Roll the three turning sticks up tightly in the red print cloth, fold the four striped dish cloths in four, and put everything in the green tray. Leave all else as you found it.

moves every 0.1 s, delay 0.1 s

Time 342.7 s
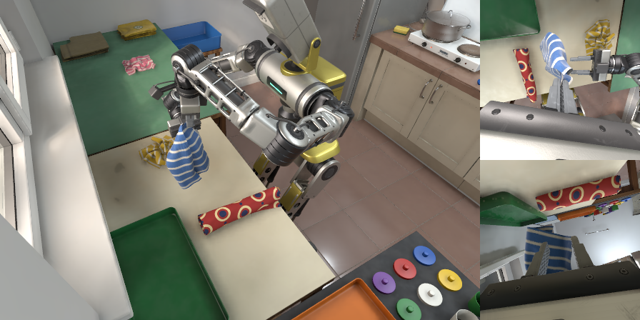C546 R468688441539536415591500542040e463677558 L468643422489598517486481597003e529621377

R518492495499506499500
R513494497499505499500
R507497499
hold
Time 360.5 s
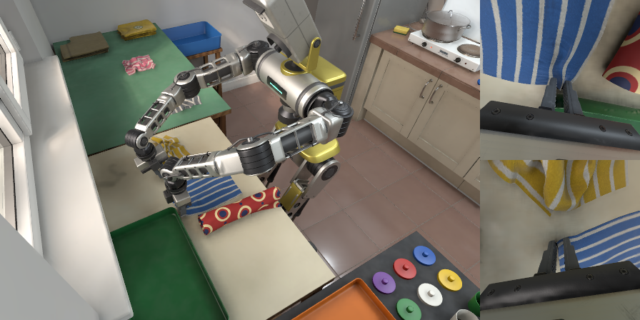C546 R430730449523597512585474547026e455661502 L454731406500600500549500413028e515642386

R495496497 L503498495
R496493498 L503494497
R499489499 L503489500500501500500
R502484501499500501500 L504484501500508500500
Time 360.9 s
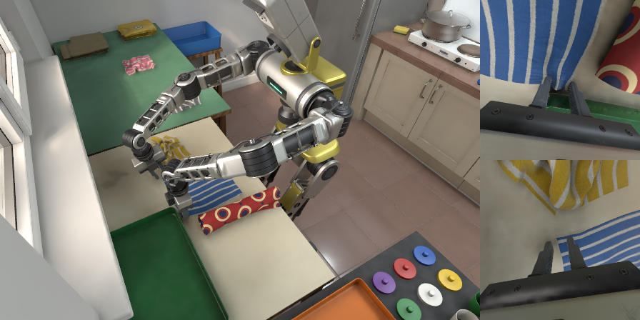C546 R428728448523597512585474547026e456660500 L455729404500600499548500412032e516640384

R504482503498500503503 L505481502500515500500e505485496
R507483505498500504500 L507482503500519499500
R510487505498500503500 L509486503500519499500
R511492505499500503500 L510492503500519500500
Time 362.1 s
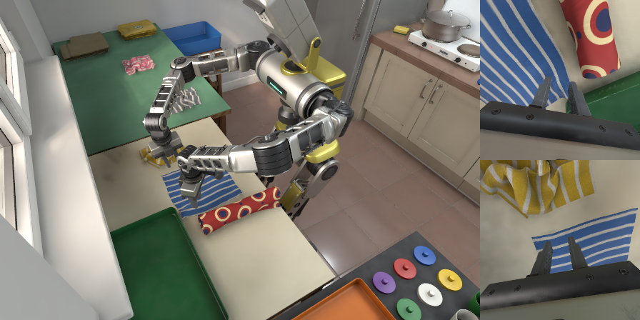C546 R442720456511599506587488548029e450656523 L468720410500600500471500404032e524632377

R515500508498500503500 L515499507500519500500
R514500508499500503500 L513500506500519500500e505496496
R513500508499500502500 L512500505500519500500e504496497
R512500507499500502500 L511500505500519500500e504497497
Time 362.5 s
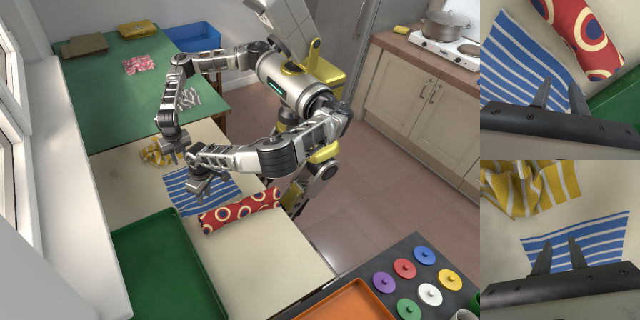C546 R449720459506600504588493548029e449655529 L474720412500600500445500416032e526631375

R512501506499500502503 L511500505500519500500e504499497
R510500505498500502500 L509500504500519500500e503499498
R507500505498500502500 L507500503500519500500
R505500503499500503500 L505500503500519499500
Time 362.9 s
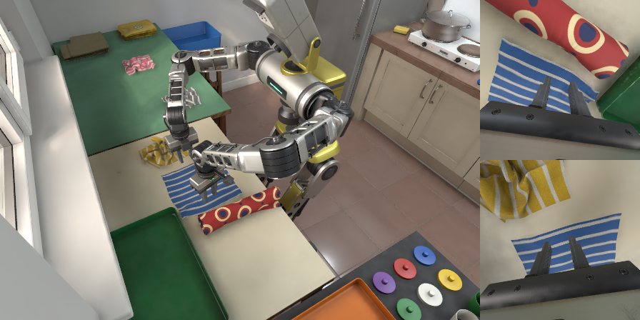C546 R453720461503600501588497548032e449655533 L479720414500600499424499435032e528630374

R504500501499500503500 L503500502500518499500
L502500501501511500500
R500500501 L501500500
L500500500500500500500
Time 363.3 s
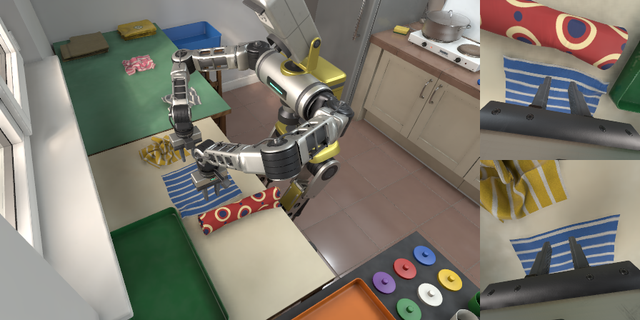C546 R454720462500600500588500548032e449655533 L480720415500600500412500452032e528631373

hold
R500501500 L500501500
R501507499 L502507498
R503514499 L503514497
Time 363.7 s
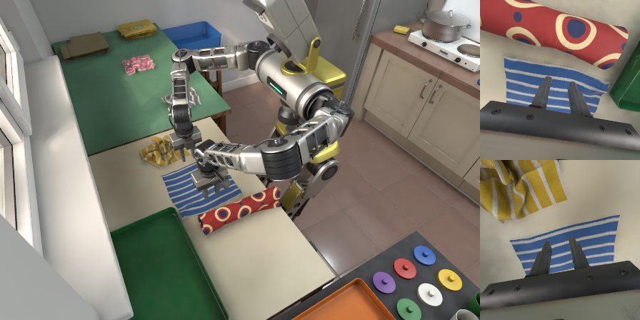C546 R454720462500600500588500548032e450656533 L480720415500600500412500452032e528632373

R502519500 L503519498
R500519500 L501520499
R500518500 L500518500e495506503
R500514500 L500514500e495506503
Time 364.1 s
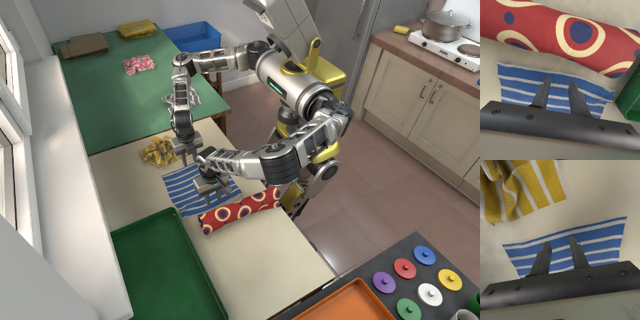C546 R455728462500600500588500548032e450660533 L481728414500600500412500452032e527636374

R500509500 L500509500e497503502
R500506500 L500506500e498504501
L500503500
R500501500500500500496 L500501500500500500495
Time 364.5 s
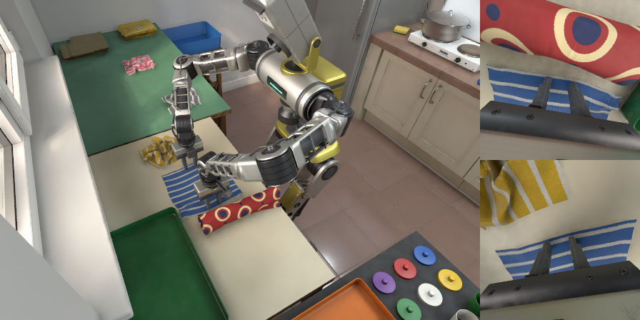C546 R455732462500600500588500548032e450661532 L481732414500600500412500452032e526637374

hold
R499501501500500500490 L500501501500500500490
hold
R499502502500500500497 L499501501500500500497
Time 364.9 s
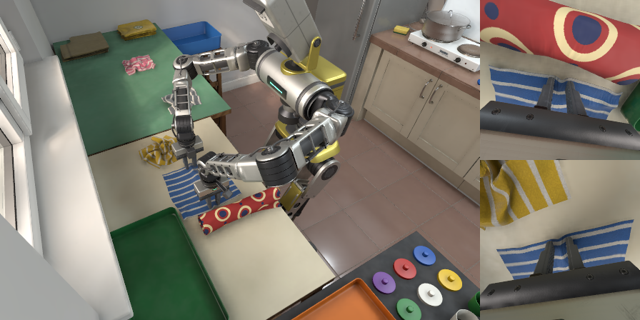C546 R455732462500600500588500548022e450661532 L481732414500600500412500452022e526637374

L499501501
R499501502500500500496 L499502502500500499496
hold
R499502502500500500496 L500501502500500500496
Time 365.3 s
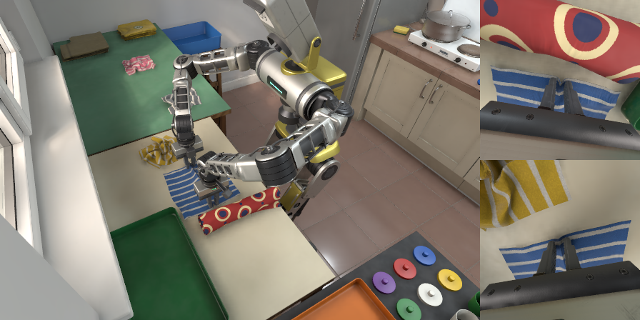C546 R455732463500600500588500548015e450661533 L480732415500600500412500452015e525637375

hold
R499501502501500500494 L500502501500500500494
R499501502501500500494 L499502501500500500494
L499501501
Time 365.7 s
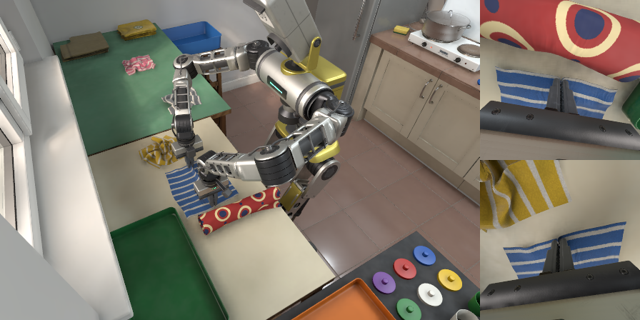C546 R454732463500600500588500548003e450661533 L480732415500600499412500452003e525637375

R499501501 L499501501
R499501502 L499501501
hold
L500501501
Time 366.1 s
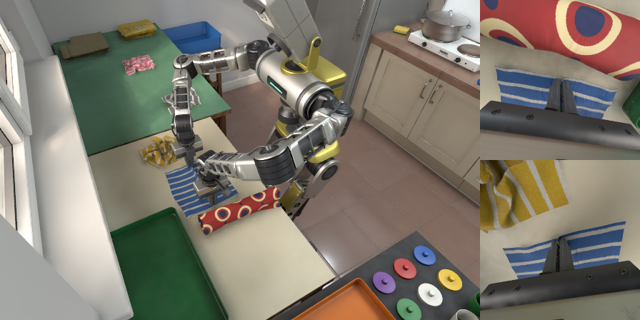C546 R454732463500600500588500548003e450660534 L480732415500600499412500452003e525638375

hold
hold
R499495500499500501500 L499495500
R498487500 L498487499499500501500
R496476498499500502500 L496476498499500503500
